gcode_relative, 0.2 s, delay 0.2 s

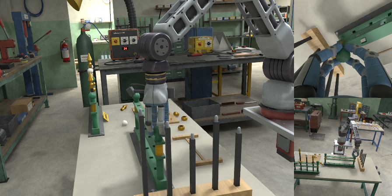R 851 189 198, -1 0 -100, -43 -90 0, 3, tips 20 -8 145, 18 11 145, -18 12 146, -18 -12 145. Base. Camera 1014 917 505, -18 -95 -26, -98 20 -5

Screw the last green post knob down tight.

G91 G1 X0.0 Y0.0 Z0.0 A0.0 B0.1 C0.2 S0.0
M100 (thumb) 0.1 -3.2 2.0
M100 (index) 0.0 2.4 2.0
M100 (middle) 0.0 3.1 2.2
M100 (ring) 0.0 -2.9 2.2
